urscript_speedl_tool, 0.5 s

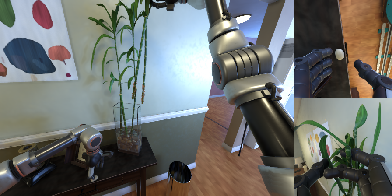R 9 -306 582, -90 -20 39, 38 7 92, 0, tips 0 -36 143, 23 4 137, 0 -23 114, -23 4 137. L -288 563 387, -11 99 3, 10 4 -99, 44, tips 0 32 145, 23 -30 147, 0 -30 147, -23 -30 147. Base. Head -16 19. Camera 1410, 0 33 95, 100 0 0

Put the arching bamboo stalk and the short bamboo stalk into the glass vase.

speedl(in_tool([-0.050, -0.014, 0.013, 0.05, 0.11, 0.01]), a=5) # right
rq_move(255) # right
set_thumb([0.000, 0.000, 0.000]) # right
set_index([0.000, 0.000, 0.000]) # right
set_middle([0.000, 0.000, 0.000]) # right
set_ring([0.000, 0.000, 0.000]) # right
speedl(in_tool([0.000, 0.000, 0.000, 0.00, 0.00, 0.00]), a=5) # left
rq_move(166) # left
set_thumb([0.000, 0.000, 0.000]) # left
set_index([0.000, 0.000, 0.000]) # left
set_middle([0.000, 0.000, 0.000]) # left
set_ring([0.000, 0.000, 0.000]) # left
set_base([0.000, 0.000, 0.000])
set_head([0.00, 0.00])
